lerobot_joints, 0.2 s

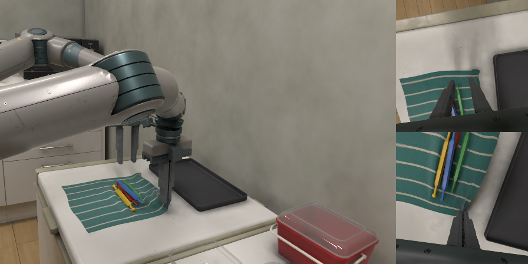R joints 107 -8 -117 66 -62 71 -44, 644 135 40, 1 0 -100, 94 33 1, 2. L joints 119 54 -123 106 104 -77 -34, 578 360 72, 0 0 -100, 98 19 0, 34. Torso joints 567. Base. Camera 385 -694 483, 36 89 -28, 93 -36 8
{"right_j1.pos": 107.1, "right_j2.pos": -8.0, "right_j3.pos": -116.9, "right_j4.pos": 66.1, "right_j5.pos": -61.9, "right_j6.pos": 71.5, "right_j7.pos": -43.8, "right_grip.pos": 2, "left_j1.pos": 119.0, "left_j2.pos": 54.1, "left_j3.pos": -123.0, "left_j4.pos": 105.7, "left_j5.pos": 103.7, "left_j6.pos": -77.2, "left_j7.pos": -34.0, "left_grip.pos": 26, "t1.pos": 567.3, "forward.pos": 0.0, "left.pos": 0.0, "turn_left.pos": 0.0}

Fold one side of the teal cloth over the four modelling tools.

{"right_j1.pos": 111.4, "right_j2.pos": -6.0, "right_j3.pos": -117.3, "right_j4.pos": 71.3, "right_j5.pos": -58.8, "right_j6.pos": 71.4, "right_j7.pos": -34.5, "right_grip.pos": 0, "left_j1.pos": 119.1, "left_j2.pos": 54.1, "left_j3.pos": -123.0, "left_j4.pos": 106.0, "left_j5.pos": 103.7, "left_j6.pos": -77.2, "left_j7.pos": -33.8, "left_grip.pos": 26, "t1.pos": 567.4, "forward.pos": 0.2, "left.pos": 0.1, "turn_left.pos": 0.0}
